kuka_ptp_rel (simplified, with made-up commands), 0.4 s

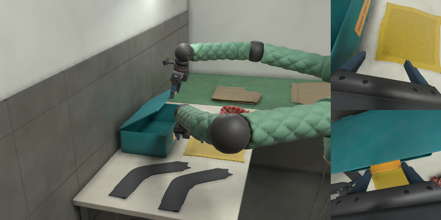R joints 95 19 -84 86 -98 90 -122, 872 78 257, 23 4 -97, 17 -99 0, 80. L joints 103 58 -115 114 110 -43 -36, 732 204 94, 13 -56 -82, -98 -18 -3, 102. Torso joints 598. Base. Camera 92 1622 855, 44 -82 -37, -88 -47 -3

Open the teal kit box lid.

R: PTP_REL {A1 3.46, A2 -2.98, A3 1.02, A4 -7.86, A5 -2.53, A6 -1.92, A7 -4.70}
R: GRIP(69.5)
L: PTP_REL {A1 5.04, A2 2.40, A3 -2.53, A4 -3.32, A5 -1.64, A6 -13.67, A7 -1.89}
SET_torso({t1 1.3})
